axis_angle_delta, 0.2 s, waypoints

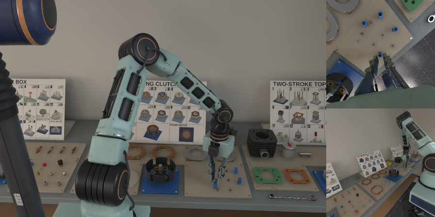R 361 -322 57, 0 -1 -100, -49 -87 1, 19. Base. Camera -544 -196 824, 88 7 -47, 7 -100 -2

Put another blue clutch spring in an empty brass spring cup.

position: 0.2 0.0 -1.2; rotation: -0.07 0.09 -0.99 0.1; gripper: 2.4
